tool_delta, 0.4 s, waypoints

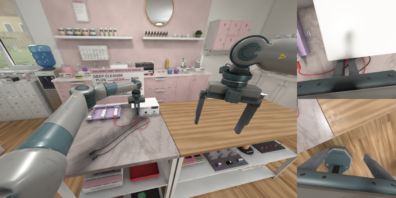R 263 269 296, 0 100 0, 93 0 -37, 128. L -95 502 686, 0 100 0, 98 0 18, 11. Base. Camera 548, 0 46 89, 100 0 0

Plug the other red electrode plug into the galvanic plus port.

R501500500 L499502501500500500515 B500500500
